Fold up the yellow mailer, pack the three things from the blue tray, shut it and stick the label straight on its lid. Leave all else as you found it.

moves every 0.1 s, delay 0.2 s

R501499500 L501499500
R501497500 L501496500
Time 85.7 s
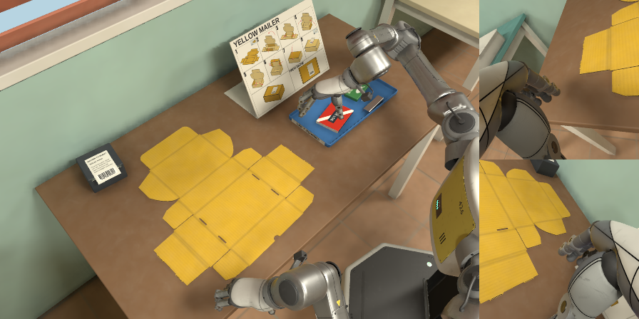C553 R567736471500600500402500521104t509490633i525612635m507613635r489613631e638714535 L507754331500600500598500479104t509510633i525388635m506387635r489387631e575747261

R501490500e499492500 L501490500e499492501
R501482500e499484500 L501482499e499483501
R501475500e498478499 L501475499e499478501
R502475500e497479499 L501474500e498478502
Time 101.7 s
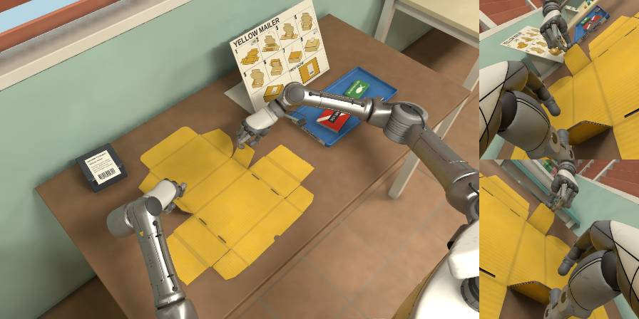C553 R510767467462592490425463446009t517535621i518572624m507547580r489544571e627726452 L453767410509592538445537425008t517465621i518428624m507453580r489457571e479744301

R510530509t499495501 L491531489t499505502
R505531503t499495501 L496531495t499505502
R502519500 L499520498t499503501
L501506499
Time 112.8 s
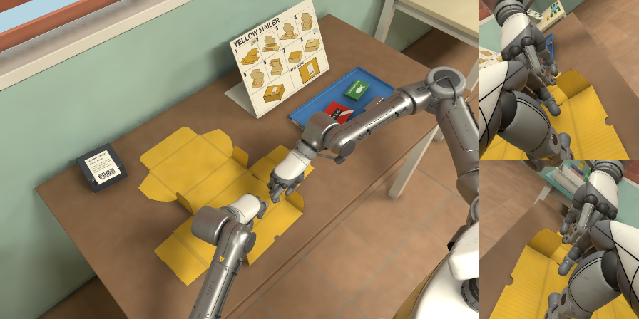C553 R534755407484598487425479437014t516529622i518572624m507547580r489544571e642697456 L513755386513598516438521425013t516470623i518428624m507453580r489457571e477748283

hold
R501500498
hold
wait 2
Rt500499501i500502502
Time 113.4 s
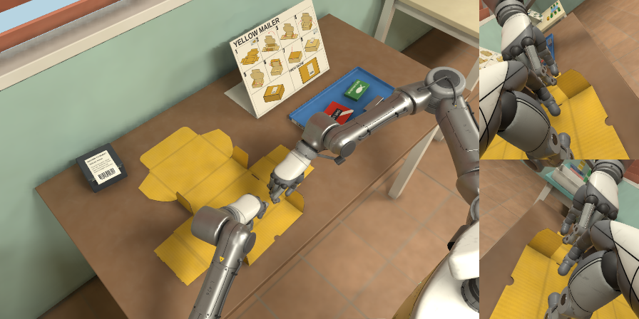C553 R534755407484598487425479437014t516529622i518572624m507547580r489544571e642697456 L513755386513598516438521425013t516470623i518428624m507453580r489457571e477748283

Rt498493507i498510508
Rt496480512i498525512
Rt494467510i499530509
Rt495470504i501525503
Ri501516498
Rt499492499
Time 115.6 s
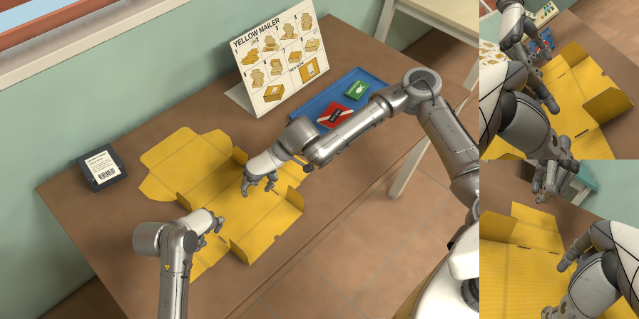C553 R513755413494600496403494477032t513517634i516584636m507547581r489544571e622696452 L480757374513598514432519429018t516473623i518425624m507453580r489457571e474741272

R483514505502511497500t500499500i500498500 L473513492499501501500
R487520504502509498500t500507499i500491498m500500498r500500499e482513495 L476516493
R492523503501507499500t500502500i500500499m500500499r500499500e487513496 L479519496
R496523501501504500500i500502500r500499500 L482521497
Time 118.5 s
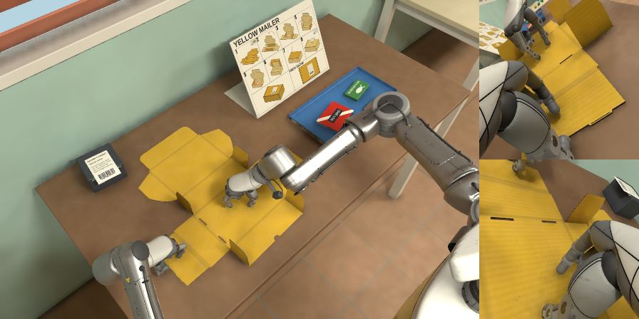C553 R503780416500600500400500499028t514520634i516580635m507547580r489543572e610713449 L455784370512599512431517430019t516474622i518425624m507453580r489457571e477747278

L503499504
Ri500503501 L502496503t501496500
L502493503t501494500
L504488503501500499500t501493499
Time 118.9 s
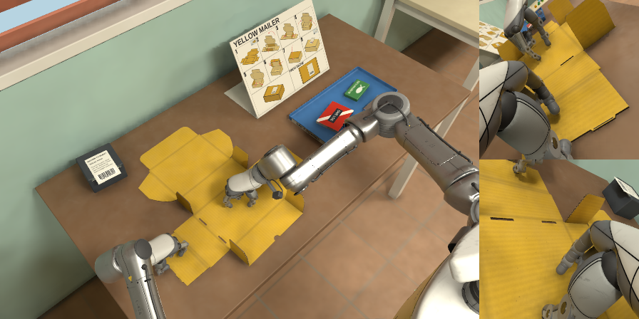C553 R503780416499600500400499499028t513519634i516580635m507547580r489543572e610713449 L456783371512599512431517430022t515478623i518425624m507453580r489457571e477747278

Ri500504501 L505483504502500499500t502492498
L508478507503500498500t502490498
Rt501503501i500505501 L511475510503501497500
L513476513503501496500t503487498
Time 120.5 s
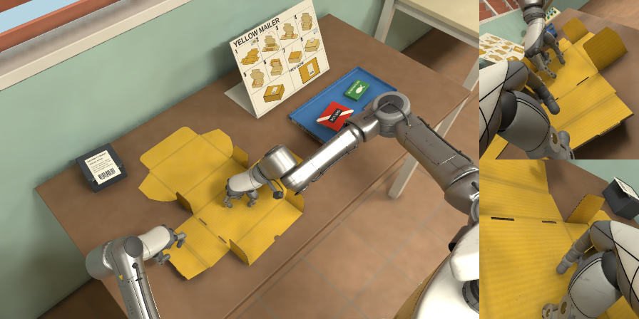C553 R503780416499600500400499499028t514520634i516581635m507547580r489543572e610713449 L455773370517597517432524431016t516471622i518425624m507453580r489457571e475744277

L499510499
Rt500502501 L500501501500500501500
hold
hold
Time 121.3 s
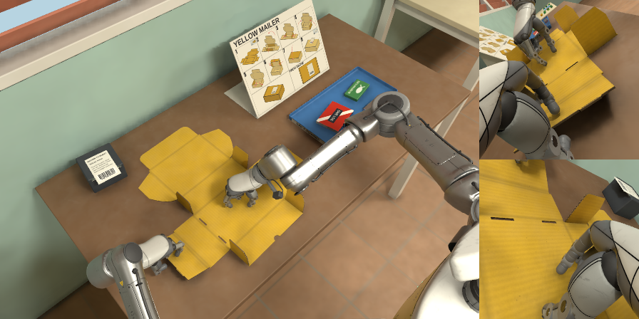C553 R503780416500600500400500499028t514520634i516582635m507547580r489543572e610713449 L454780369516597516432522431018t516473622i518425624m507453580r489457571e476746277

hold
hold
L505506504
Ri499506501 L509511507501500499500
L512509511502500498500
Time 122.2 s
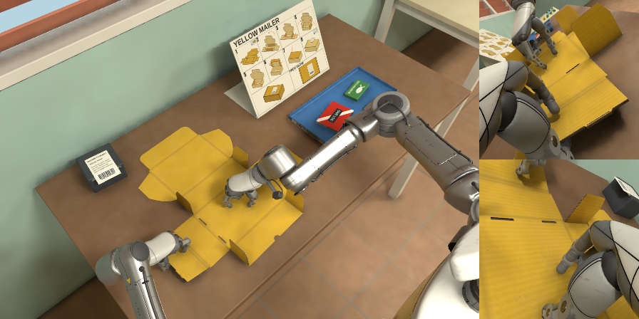C553 R503780416500600500400500499028t514520634i516581635m507547580r489543572e610713449 L460781375519596520432528432018t516473622i518425624m507453580r489457571e478750279

L509474508505500495500
L510471510506500494500
L513470513507500493500
L515467515508500492500
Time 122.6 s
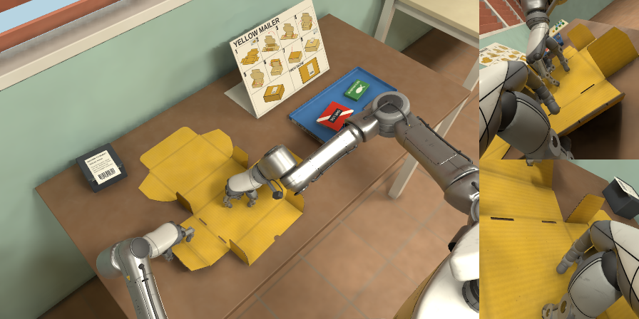C553 R503780416499600500400500499028t514520634i516581635m507547580r489543572e610713449 L463772378525593526434536434019t516474622i518425624m507453580r489457571e478749280

L517465517510500490500e501500509
L520467520511500489500t500498500
L522471523511500489500
Rt500502499 L526477526510500489500
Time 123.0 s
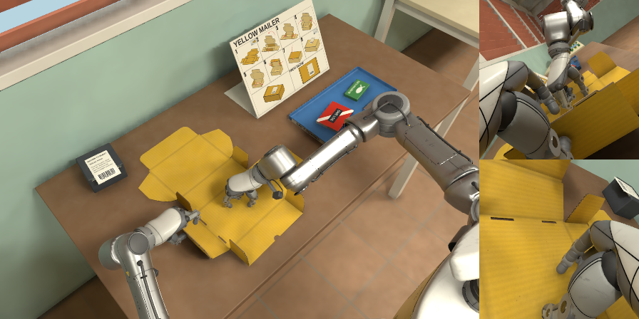C553 R503780416499600500400499499028t514520634i516581635m507547580r489543572e610713449 L471756386537584538441554440019t516475622i518425624m507453580r489457571e478749283

L529483529510500490500
L531490531508500492500
L532497532506500494500t501498499
Rt500502500 L532504532504500496500e511512521
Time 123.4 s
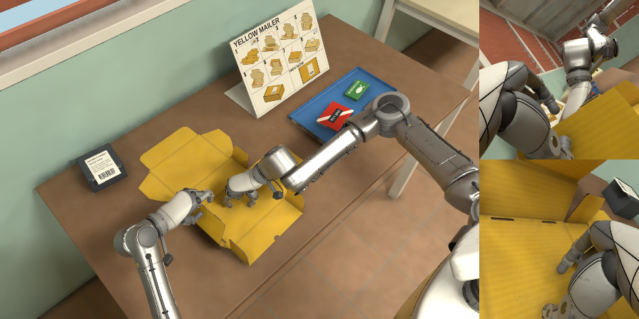C553 R503780416499600500400499499028t514520633i516581635m507547580r489543572e610713449 L483748398548573549449569448018t516474622i518425624m507453580r489457571e482755291

L528507528e509508517
L510496510498499503500
Rt500502501 L491482490494499507500
L481475479491500510500
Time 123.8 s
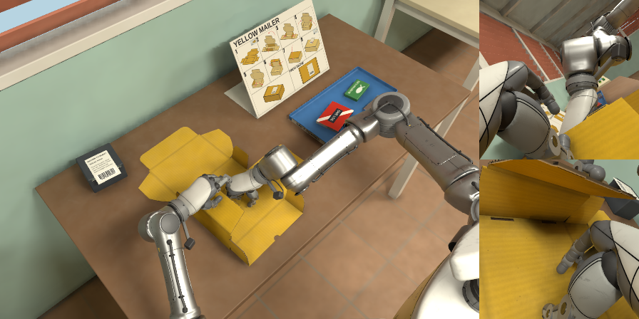C553 R503780416499600500400499499028t514520633i516581635m507547580r489543572e610713449 L493749409550571550450571449017t516472621i518425624m507453580r489457571e484757297

L481479480489500511500t500501501
L485486484488500512500
L491493485488500512500
L503503481489500513500
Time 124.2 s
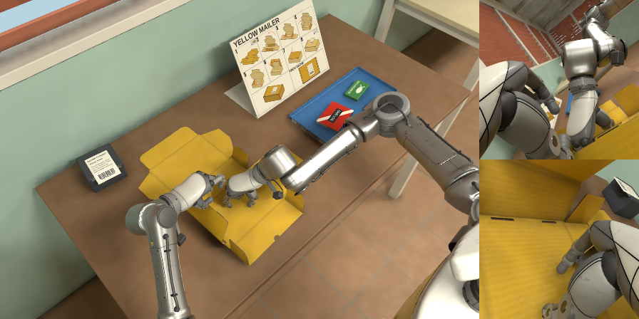C553 R503780416499600500400499499028t514521634i516582635m507547580r489543572e610713449 L485741400538584539441554440017t516473622i518425624m507453580r489457571e477744293

L514512476490499515500
Rt500501500 L523519472491499516500
L527523469492499515500
Ri500505501 L530524468493499515500
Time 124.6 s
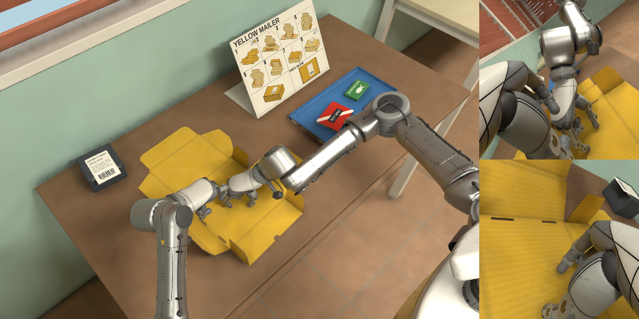C553 R503780416499600500400499499028t514521634i516582635m507547580r489543572e610713449 L489745390518595526433531433018t516473622i518425624m507453580r489457571e474740284

L530525469493499515500
L530525469493499515500
L528523471493499514500
L518515481495499509500
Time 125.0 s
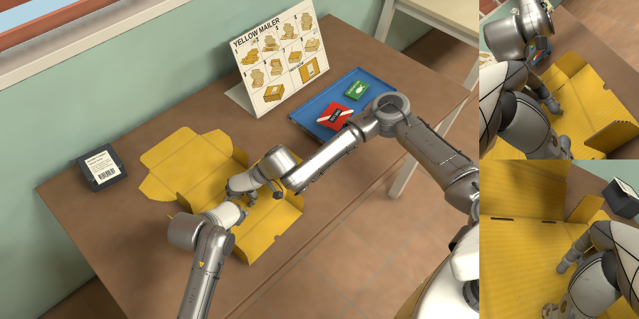C553 R503780416499600500400499499028t514520634i516581636m507547580r489543572e610713449 L500756377496599516430509429018t516473622i518425624m507453580r489457571e474741273

hold
hold
hold
L500510500500501500500t500498500i500502500
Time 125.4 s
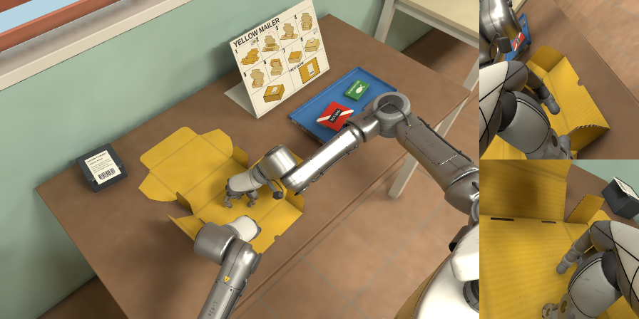C553 R503780416499600500400499499028t514520634i516581636m507547580r489543572e610713449 L504760371487598512430500428018t516473622i518425624m507453580r489457571e474741270

Rt500501500 L500520500t501495500i500505500
L499525500t501493498i501508497m500500499r500500499
Ri500506500 L499523500t500499500i500501500m500499500r500500501
L500515500t500497499i500503499r501500500
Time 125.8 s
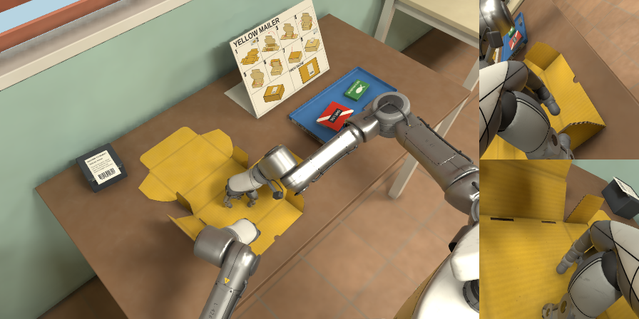C553 R503780416499600500400499499028t514520634i516581636m507547580r489543572e610713449 L504767371488598512430500429011t516469622i518429623m507453580r489457571e476744269

Lt501490498i502510497m500500498r500500498
Lt500500501i500501500m500500501r500500499
Lm500500501r500500501
Lt500502501i499497502
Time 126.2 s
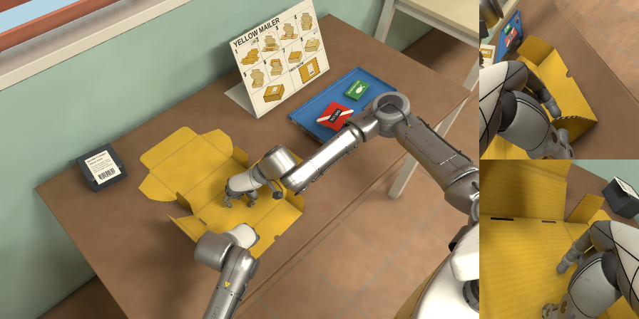C553 R503780416499600500400499499028t514520634i516582635m507547580r489543572e610713449 L504770371488598512430500429002t518463621i519436621m507453579r489457570e477746268

Rt500500501i500505501 Lt501496500i500503501r500500501
hold
Lt501495500i501505500
Lt501496500i501505500
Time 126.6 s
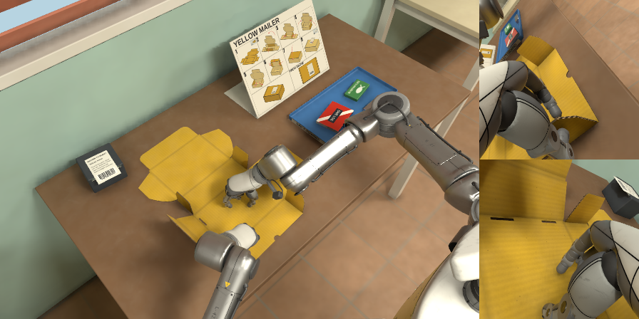C553 R503780416500600500400500499028t514521634i516582635m507547580r489543572e610713449 L504770371488598512430500429003t517463622i518434624m507453580r489457572e477746268

Lt501496500i501505500
Rt500499500 Lt501496500i500505500
Lt501496500i500505500
Rt500499499 L500499502t501496500i500505500
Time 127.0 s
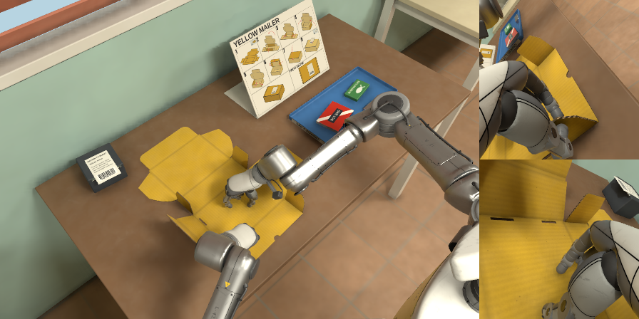C553 R503780416500600500400500499027t514521635i516581635m507547580r489543572e610713449 L504770371487598512430500429000t518459622i520439624m507453580r489457572e477746268

L496495508t500498499i500503498m500500499
L490491514t501492497i502508495m500500497r500500497
L485490520t501487494i502512492m500500496
L482491524t501486494i502512493r500500497
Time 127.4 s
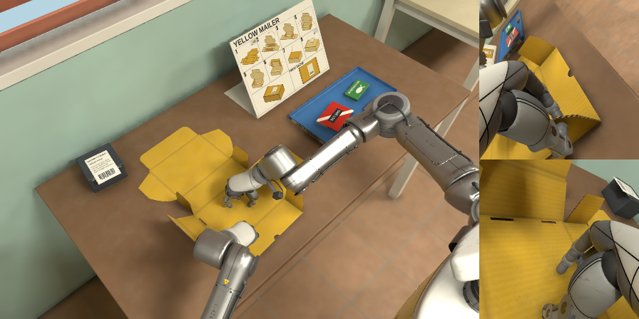C553 R503780416499600500400499499028t514520634i516581635m507547580r489543572e610714449 L502768374488598512430500429000t518457622i519442623m507453579r489457571e476745271

L480495525t501486494i503513493m500500497r500500497
Rt500501501i501496500r500500499 L478499524t501486494m500500497r500500497
Rt500508500i501489499m500500497r500500497 L478505522t501486494m500500497r500500497
Rt500513498i502482497 L478511521t501486494m500500497r500500497
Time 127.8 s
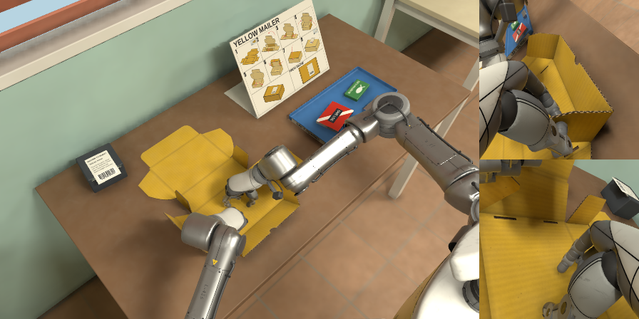C553 R503780416498600500400498500028t514522633i516584636m507547580r489543572e610714449 L494766384488599512430500429000t519457622i520443623m507453575r489457567e475742280

Rt501514498m500500496r500500497 L480516520t501486494m500500497r500499497
Rt501510498i502489498m500500497r500500497 L483519517t501486494m500500497r500499497
Rt499497501i499510502m500500502r500500502 L490515511t501486494m500500497r500499497
Rt499494501i499514502m500499504 Lt501486495m500500497r500499498
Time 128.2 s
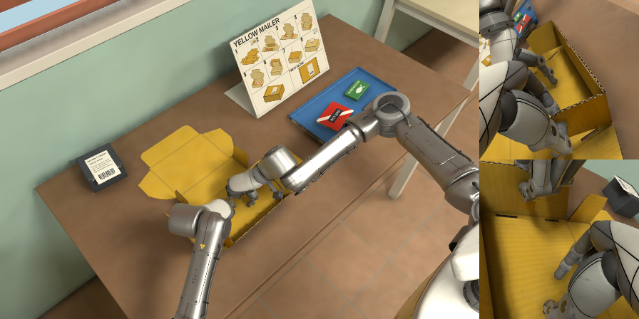C553 R504781416500600500400500499016t515525633i518568633m507547576r489544568e610713449 L486771392488599512429500429000t519456621i520443623m507453571r489456563e476743287

Rt499493501i499513502 L499503500t501486495m500499497
Rt499493501i499513502m500500502 Lt501486495r500498499
Ri499513502m500501501r500500501 Lt501486494
Rt499493502i498514502 Lt501490496i502509495
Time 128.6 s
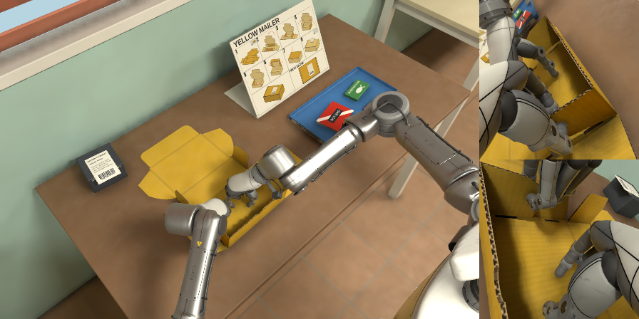C553 R503781416500600500400500499021t514523633i517574634m507546580r489543571e610713448 L485773393488598512429500429000t519456622i520443623m507452568r489455561e476744287

Ri498515502 Lt500497499i500503499r500501500
Rt499492501i498514501 Lt500501500i499500500r500501501
Ri498512501 Li499499500
Rt499491500 Lt500501500i500499500
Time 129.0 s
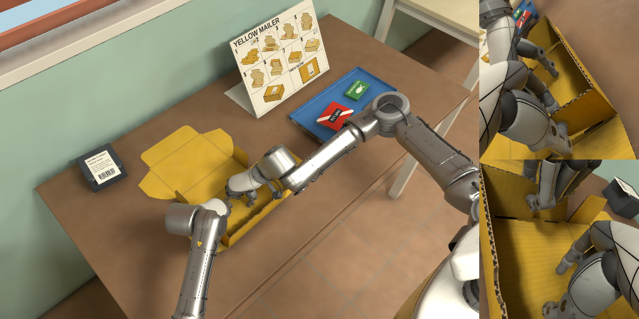C553 R503780416500600500400500499025t514523634i516581635m507547580r489543572e610713449 L485773393488598512430500429000t518458622i519442623m507452568r489454561e476744287

Li500499500
Rt498491501 Lt500503500i500497500
Ri500510500 Lt499507500i499492500m500502503r500501503
Lt499509500i499490500m500502508r500501506
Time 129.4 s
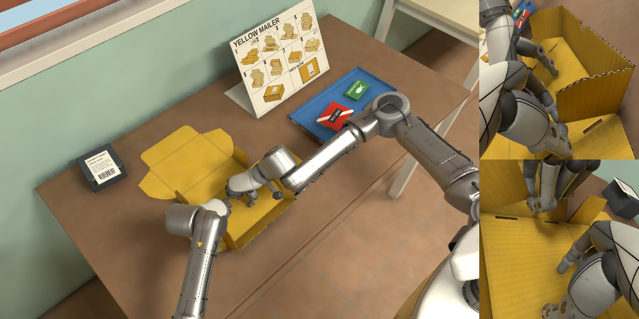C553 R503780416499600500400499499028t514520634i515582636m507547580r489543572e610713449 L485773393488598512430500429000t518459622i519441623m507452568r489454561e476744287

Ri500507500 Lm500501510r500501506
Ri500502500 Lm500500507r500501506
Ri500501500 Lm500499505r500501504
Rt499494500i501499500 L501495500r500501503
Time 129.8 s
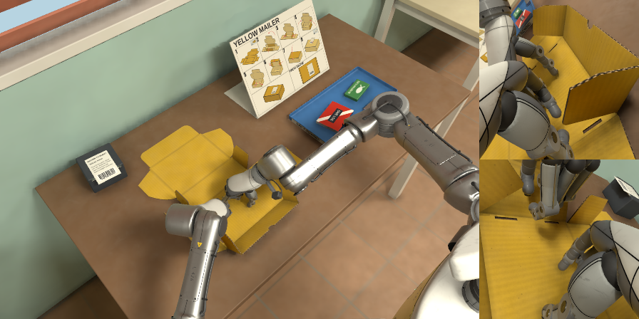C553 R503780416500600500400500499032t513519634i515588636m507547580r489543572e610713448 L485773393488598512430500429009t517467622i518431623m507454577r489456568e476744287

Ri501498500 L500477501
Ri501496500 L497461504r500500501
Ri501495500 L487462513501500501500
Ri501494501 L477473522501500501500
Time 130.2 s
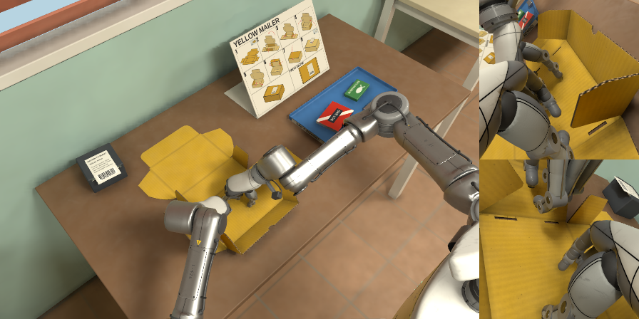C553 R502780416500600500400500499032t513519634i516588635m507547580r489543572e610713448 L484765393487598513430500429010t517468622i518430623m507453580r490457571e475740289

Rt499495501i501493501 L469486529501500502500
Ri501492500 L466494532502500503500
Rt499497501i501491500 L464499533503500503500
Ri501490499 L465501533503500503500
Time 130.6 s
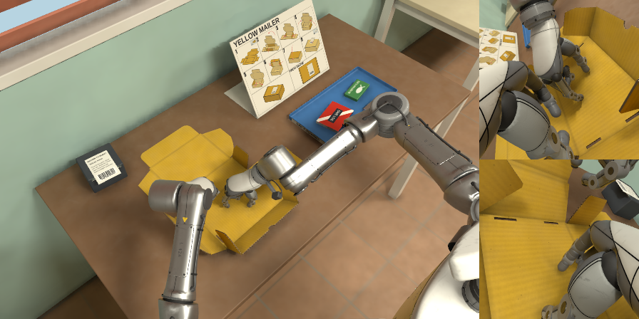C553 R502780416499600500400499499032t513518634i516587636m507547580r489543572e610713449 L472758404486598514429500429010t517468622i518430623m507453580r489457571e475733300

L467505532503500503500
Rt500498500i502490499 L472508527502499503500
L484506516501499503500
R504510501
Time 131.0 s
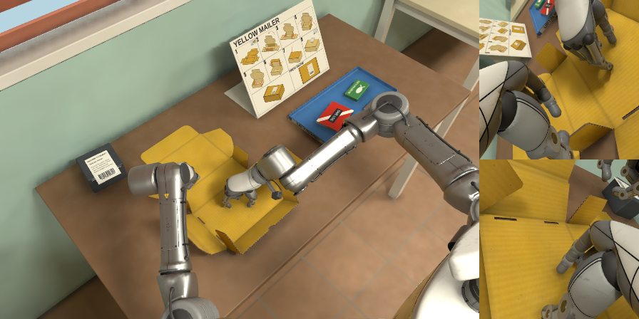C553 R502780416500600500400500499029t513519635i516581636m507547580r489543572e610713448 L458759417484597517429501429010t517468622i518430623m507453580r489457571e479728315

Rt500498500 L500500500
hold
Rt500498500
Rt500499500
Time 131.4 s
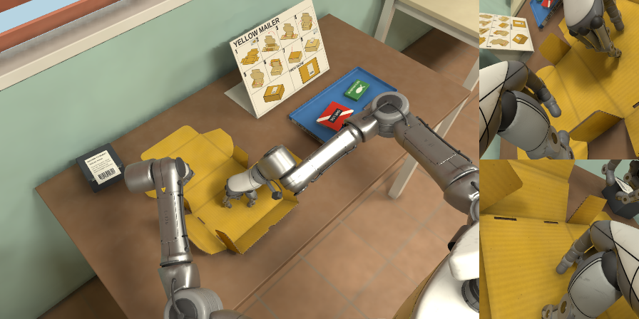C553 R502780416499600500400499500029t513519634i516581635m507547580r489543572e610713449 L457760419482597518430500429010t517468622i518430623m507453580r489457571e479727316

hold
L501500500
Ri501495499
Rt500500501
hold
Ri500496500
Rt500499500i500499500 L500506500
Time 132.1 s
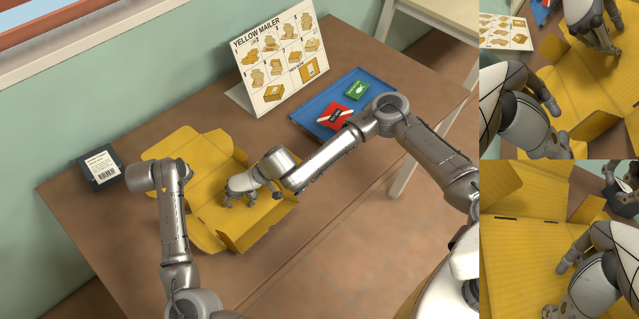C553 R503780416500600500400500499026t514520634i517578635m507547580r489543572e610713449 L457760419482597518430500429010t517468622i518430623m507453580r489457571e479727316

Ri499500500 L499516501501501500500
L498523503501502500500
Ri499502501 L498525503500502500500
L499518502
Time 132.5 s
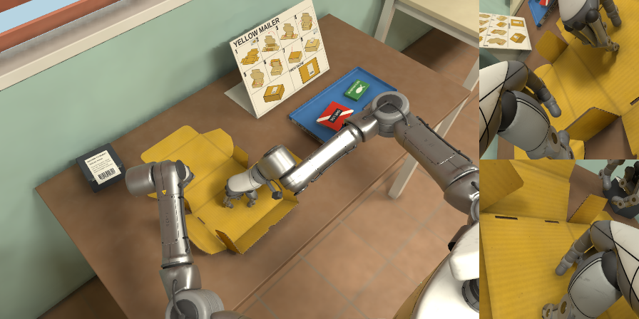C553 R503780416500600500400500499026t514520634i517577635m507547580r489543572e610713449 L456766419482597519429500430010t517468622i518430623m507453580r489457571e480730317

Ri499503501 L500508500
Ri499504501
Ri499505501
Rt500499501i499506501
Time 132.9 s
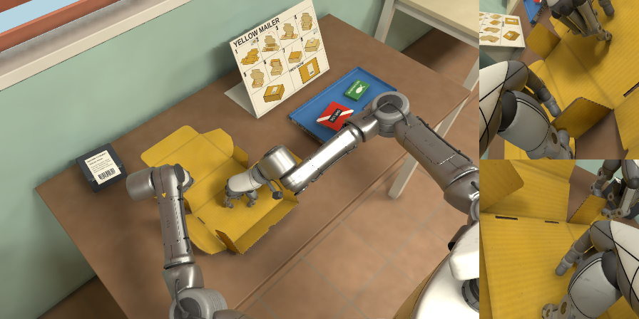C553 R503780416499600500400499499026t514520634i517577635m507547580r489543572e610713449 L456770420482597519428500431010t517468622i518430623m507453580r489457571e481732318

Ri499507501
Ri498507501 Lt500499500i500501500
Ri498508501 Lt501496500i500504500
hold
Ri498509501 Lt500496500i500504500
Ri498510501 Lt500496500i500504500
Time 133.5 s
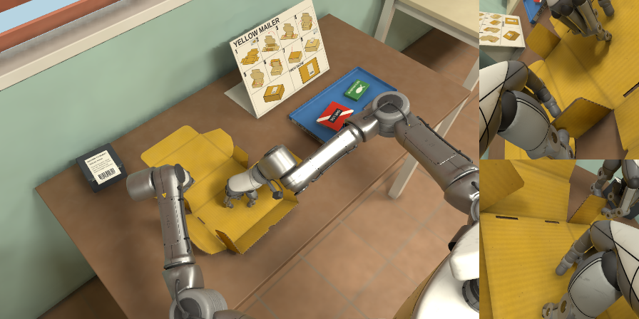C553 R503780416500600500400500499025t514521634i517578635m507547580r489543572e610713449 L456770420482597519428500431007t517466622i518432623m507453580r489457571e481732318

Li501504500
Ri498511501 Lt501496500i501505500
Rt500497501 Lt501496500i501505500
Ri498511500 Li500505500
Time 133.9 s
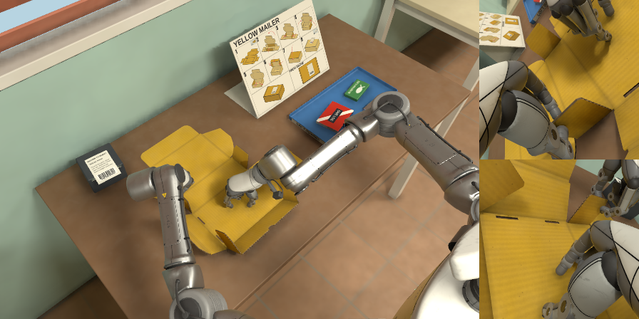C553 R503780416499600500400499499025t514521634i516579635m507547580r489543572e610713449 L456770420482597519428500431000t518461622i519438624m507453580r489457571e481732318

Ri498512500 Lt500496500i500505500
Rt499496500 L502499499t500499501i500502500
L509495494t501492497i502508495m500500499r500500499
Ri500503501 L516490488t502483492i504516489m500500497r500500497
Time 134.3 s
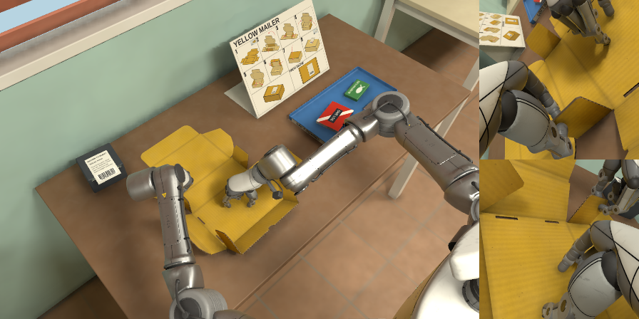C553 R503780416500600500400500499030t514521634i515586635m507547580r489543572e610713449 L456770420482597519428500431000t518458623i519442624m507453580r489457571e481732317

Ri500502501 L521489483t503477488i505521485m500500496
L525491480t502478489i504520487r500500497e492506475
Ri501501500 L526496478t503477489i505521487m500500497r500500497
Ri501500500 L525502476500501499500t502477489m500500497r500500497
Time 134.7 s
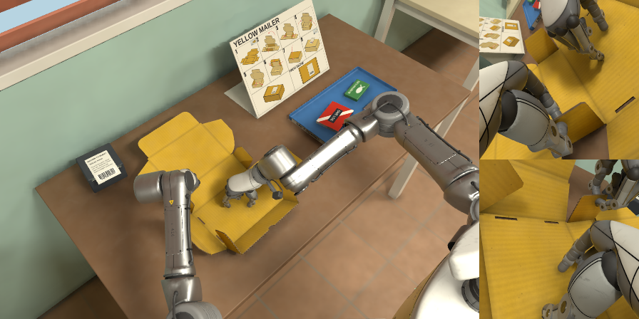C553 R503780416499600500400499499030t513520634i515585636m507547580r489543572e610713449 L463766414481596519428499430000t518457622i520443623m507453576r489457568e478735308

L524508476t503477488m500500497r500500497
Ri501499500 L523514478t503477488m500500497r500499497
Ri502498500 L521520480t503477488m500500497r500499497
Ri502497500 L518522483t503477488m500500497r500499497
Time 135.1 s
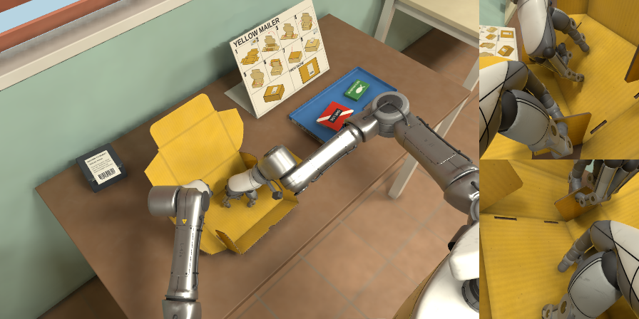C553 R503780416499600500400499499031t513519634i515585636m507547580r489543572e610713449 L473769404481596519428500430000t518457622i520444623m507453573r490456564e476740296

Rt500499500i502496500 L511515490t503477488m500500497
L506507497t503477488m500499497r500499498
Ri502495500 Lt503477488
Ri502494500 Lt503477488r499498499
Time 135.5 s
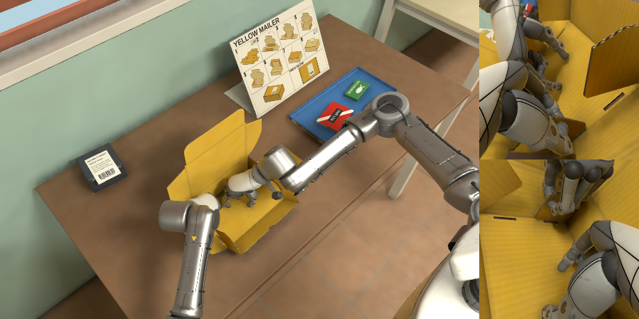C553 R503780416499600500400499500031t513519634i516585635m507547580r489543572e610713449 L477774400481596519428500430000t518457622i520444623m507452569r489455561e477744291

Lt503477488
R504500501499500500500t500500501i502493501 Lt503477488
R505488501498500500500t500501501 Lt503477488
R508476502494502502500i501494500 Lt502477488
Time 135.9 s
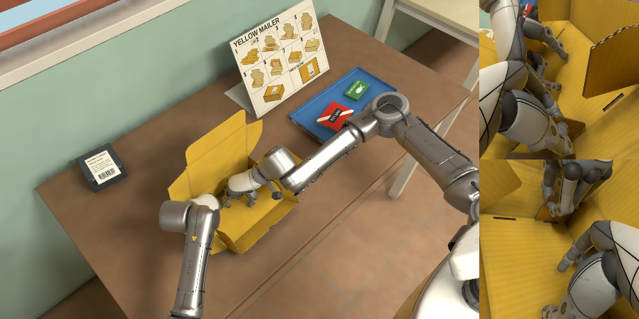C553 R503780416499600500400499500030t513519634i517583636m507547580r489543572e610713449 L477774400482596519428500431000t518457622i520444623m507452568r489453560e477744291

R512469503488506505500t500501500i499501500 Lt502477488
R515471504484508506500i499503499e530495510 Lt502477488
R516474504483508506500e531497509 Lt502477488
R516476504482508506500e531499508 Lt502477488
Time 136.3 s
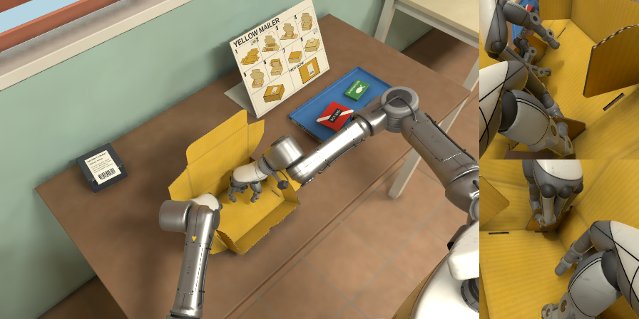C553 R507770417493599485400494508027t513520635i517579636m507547580r489543572e619710452 L478774400482596519428500431000t518457622i520444623m507452568r489453560e477744291

R516478504482508506500 Lt502477488
R516481504483508506500 Lt502477488
R515484504483508507500 Lt502477488
R516489503483508507500 Lt502477488
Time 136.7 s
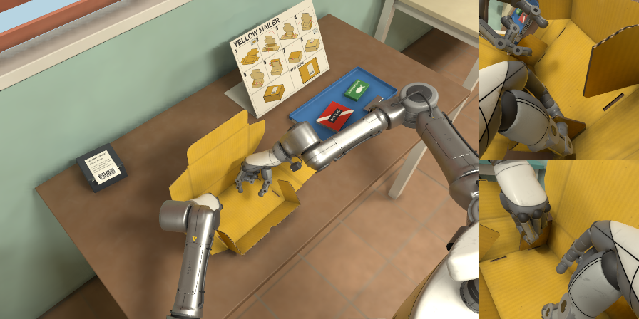C553 R513760418482591463403489522028t513520635i517581635m507547580r489543572e633711455 L478774400482596519428500431000t518457622i520444623m507452568r489453560e477745291

R516493503483508506500 Lt502477488
R516495502483508506500 Lt502477488
R515497502482508506500 Lt502477488
R515499502482509507500 Lt502477488
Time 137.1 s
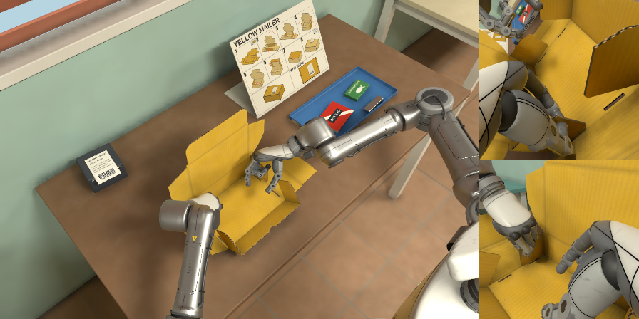C553 R518756419470579447407487534028t513520635i517581635m507547580r489543572e643716456 L478774400482596519428500431000t518457622i520444623m507452568r489453560e477745291

R516501502483509507500 Lt502477488
R516501502483508507500 Lt502477488
R515502502483508507500 Lt502477488
R515503501483508506500 Lt502477488
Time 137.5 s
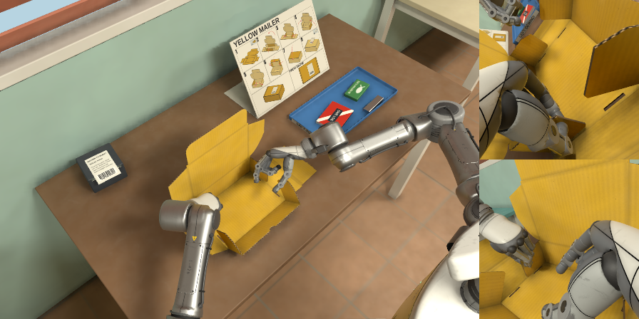C553 R524755419456561435413489549028t513520635i517581635m507547580r489543572e655727454 L478774400482596519428500431000t518457622i520444623m507452568r489453560e477745291

R515503500483508506500 Lt502477488
R515503500483508507500 Lt502477488
R515503500482508507500 Lt502477488
R514504499482508507500 Lt502477488
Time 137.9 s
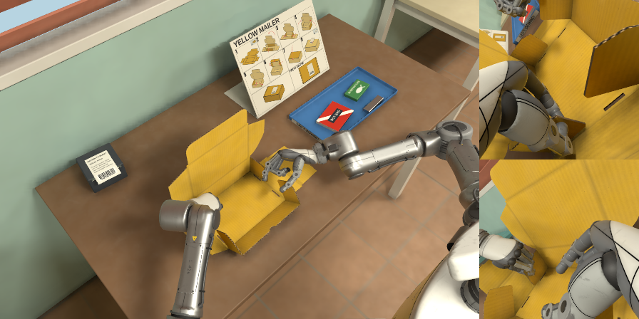C553 R530755420441537428421496562028t513520635i517581635m507547580r489543572e668746446 L478774400482596519428500431000t518457622i520444623m507452568r489453560e477745291

R514505499483509507500 Lt502477488
R512511500486508506500e513539467 Lt502477488
R509518500490505504500e510529472 Lt502477488
R505516499494503503500e504518483 Lt502477488
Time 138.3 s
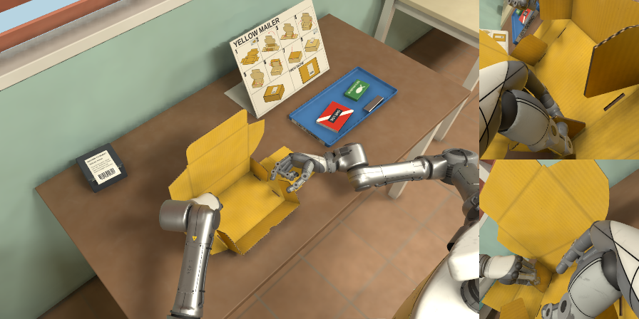C553 R536756421430514430429505571028t513520635i517581635m507547580r489543572e676764434 L478774400482596519428500431000t518457622i520444623m507452568r489453560e477745291

R502509498e501510493 Lt502477488
Re498502499 Lt502477488
Lt502477488
Lt502477488
